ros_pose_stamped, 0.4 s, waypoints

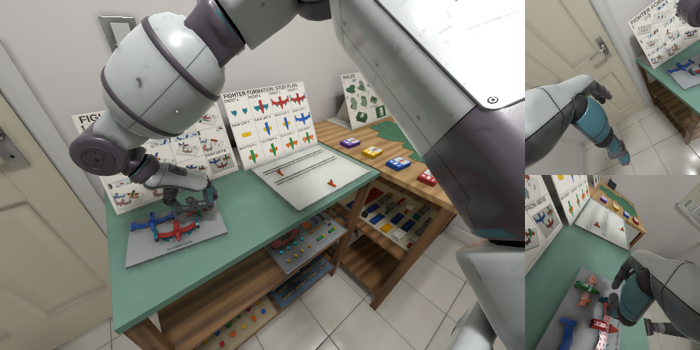R 660 -107 58, -2 1 -100, -27 -96 0, 1, tips 24 42 133, 27 74 135, 9 54 92. L 541 346 243, 0 0 -100, -100 0 0, 119, tips 22 14 152, 30 -130 154, 6 -130 154. Base. Head -34 36. Camera 250 -48 449, 68 -45 -58, -55 -83 0
right_pose: {position: {x: 0.6605, y: -0.1070, z: 0.0583}, orientation: {x: -0.990, y: 0.138, z: 0.009, w: 0.001}}
right_gripper: {position: 0.0011}
right_thumb: {thumb_x: 0.0240, thumb_y: 0.0425, thumb_z: 0.1333}
right_index: {index_x: 0.0268, index_y: 0.0742, index_z: 0.1353}
right_middle: {middle_x: 0.0089, middle_y: 0.0538, middle_z: 0.0923}
left_pose: {position: {x: 0.5410, y: 0.3462, z: 0.2434}, orientation: {x: 0.707, y: -0.707, z: 0.000, w: 0.001}}
left_gripper: {position: 0.1190}
left_thumb: {thumb_x: 0.0216, thumb_y: 0.0136, thumb_z: 0.1519}
left_index: {index_x: 0.0299, index_y: -0.1296, index_z: 0.1536}
left_middle: {middle_x: 0.0058, middle_y: -0.1301, middle_z: 0.1545}
base: {forward: 0.0000, left: 0.0000, turn_left: 0.000}
head: {pan: -0.587, tilt: 0.623}

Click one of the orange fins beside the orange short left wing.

right_pose: {position: {x: 0.6467, y: -0.1819, z: 0.0783}, orientation: {x: -0.990, y: 0.139, z: 0.009, w: 0.001}}
right_gripper: {position: 0.0000}
right_thumb: {thumb_x: 0.0241, thumb_y: 0.0447, thumb_z: 0.1321}
right_index: {index_x: 0.0268, index_y: 0.0719, index_z: 0.1341}
right_middle: {middle_x: 0.0088, middle_y: 0.0539, middle_z: 0.0929}
left_pose: {position: {x: 0.5417, y: 0.3451, z: 0.2438}, orientation: {x: 0.707, y: -0.707, z: 0.000, w: 0.001}}
base: {forward: 0.0000, left: 0.0002, turn_left: 0.000}
head: {pan: -0.585, tilt: 0.624}
